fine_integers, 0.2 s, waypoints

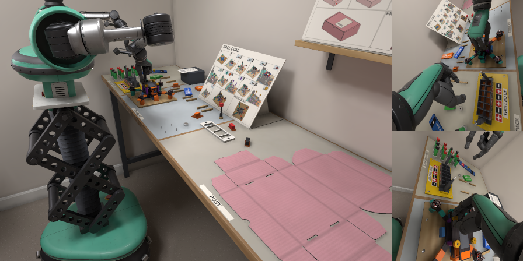R 359 134 92, 1 0 -100, 44 90 1, 6, tips 12 36 123, 24 56 125, 6 58 125, -10 41 58, -21 40 53. L 384 354 185, 0 0 -100, -64 77 -1, 21, tips 15 -22 125, 16 -72 125, 6 -44 75, -10 -40 66, -21 -39 60. Base. Camera 2 -1163 494, 40 79 -47, 89 -46 -1
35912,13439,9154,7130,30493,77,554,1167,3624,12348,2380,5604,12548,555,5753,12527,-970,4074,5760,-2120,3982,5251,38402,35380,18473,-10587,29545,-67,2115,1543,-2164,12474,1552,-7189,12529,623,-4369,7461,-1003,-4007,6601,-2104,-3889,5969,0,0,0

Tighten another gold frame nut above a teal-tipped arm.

35959,13355,9199,7158,30492,60,0,1862,4884,11916,2237,4882,12208,548,4925,12085,-971,4172,5672,-2119,4081,5161,38378,35358,18509,-10585,29539,-64,2074,1554,-2164,12476,1549,-7088,12543,542,-4381,7523,-1008,-4012,6650,-2084,-3886,5967,7,-4,-2
